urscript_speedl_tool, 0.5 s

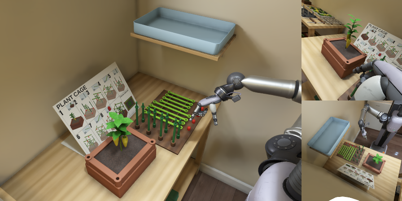R 221 657 647, -10 88 -46, -98 0 22, 61, tips 13 -11 103, 13 89 104, 5 37 63, -9 33 56. Base. Camera 1657, 1 65 76, 100 -1 0

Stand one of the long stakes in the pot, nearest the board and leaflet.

speedl(in_tool([-0.002, 0.005, 0.001, 0.00, 0.00, 0.00]), a=5)
rq_move(63)
set_thumb([0.000, 0.000, 0.000])
set_index([0.000, 0.000, 0.000])
set_middle([0.000, 0.000, 0.000])
set_ring([0.000, 0.000, 0.000])
set_base([0.185, 0.000, 0.003])
